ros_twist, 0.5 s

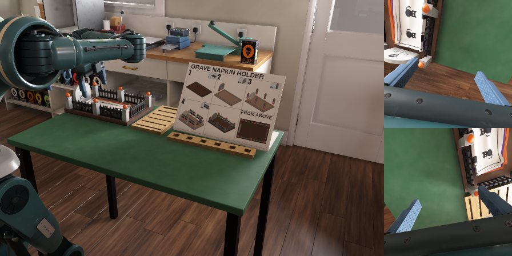R 481 -26 190, 17 0 -98, 98 0 17, 110. L 480 162 190, 19 0 -98, -98 0 -19, 110. Base. Camera -549 -937 634, 82 38 -42, 43 -90 2

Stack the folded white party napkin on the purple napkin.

right_twist: {linear: {x: -0.131, y: 0.001, z: 0.022}, angular: {x: 0.00, y: 0.00, z: 0.00}}
right_gripper: {position: 0.110}
left_twist: {linear: {x: -0.132, y: -0.001, z: 0.020}, angular: {x: 0.00, y: -0.01, z: 0.00}}
left_gripper: {position: 0.110}
cmd_vel: {linear: {x: 0.000, y: 0.000}, angular: {z: 0.000}}
